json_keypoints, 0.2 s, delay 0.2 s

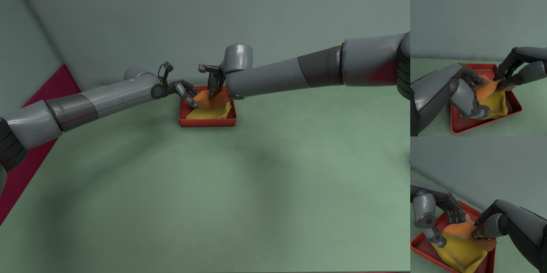R 720 -25 119, 7 21 -97, 100 5 8, 0, tips 17 40 125, 24 55 126, 6 55 127, -13 47 121. L 706 36 93, -12 -75 -65, -98 -1 19, 60, tips 17 -9 123, 27 -85 125, 6 -85 125, -16 -85 121. Base. Head 0 49. Camera 129 0 538, 66 0 -75, 0 -100 0
{"right": {"points": [711.6, -50.1, 235.8, 710.1, -25.1, 118.0, 730.0, -24.2, 119.6], "thumb": [16.5, 39.6, 125.4], "index": [24.2, 55.1, 125.9], "middle": [5.6, 54.8, 127.2], "ring": [-12.6, 47.3, 120.9]}, "left": {"points": [720.1, 126.4, 170.1, 666.4, 35.7, 100.2, 744.6, 36.2, 85.0], "thumb": [16.7, -8.7, 123.3], "index": [27.0, -84.8, 124.7], "middle": [5.6, -85.0, 124.6], "ring": [-16.0, -84.8, 120.8]}, "base": [0.0, 0.0, 0.000], "head": [-0.001, 0.849]}

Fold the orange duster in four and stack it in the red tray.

{"right": {"points": [711.6, -50.2, 235.8, 710.0, -25.2, 118.0, 730.1, -24.2, 119.7], "thumb": [18.5, 62.9, 117.0], "index": [23.2, 42.3, 120.8], "middle": [5.6, 44.3, 122.2], "ring": [-13.0, 47.2, 120.9]}, "left": {"points": [721.5, 120.1, 165.0, 668.2, 29.4, 94.9, 746.0, 30.0, 79.8], "thumb": [16.8, -8.8, 123.4], "index": [26.8, -84.6, 124.7], "middle": [5.6, -84.7, 124.6], "ring": [-15.8, -85.0, 120.9]}, "base": [0.2, 0.0, 0.000]}
